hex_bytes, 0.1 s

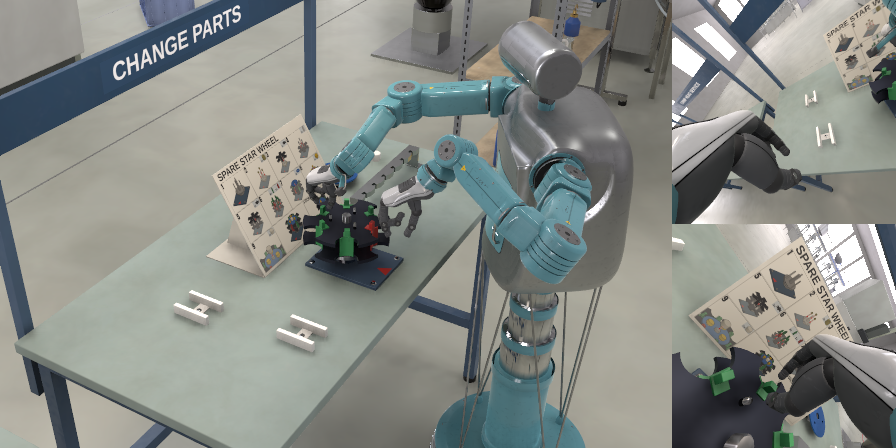R -22 1187 1961, 8 97 23, -86 -5 51, 14, tips 15 27 125, 15 67 125, 7 43 73. L 141 1002 1540, 0 100 0, 100 0 0, 14, tips 15 -27 124, 15 -67 125, 7 -44 74. Base. Camera 1348, 1 54 84, 100 -1 0

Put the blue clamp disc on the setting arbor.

7528267B2800800800B228007BF800800846804800800800800800800800800800DBA800800800800800800800800800800800800
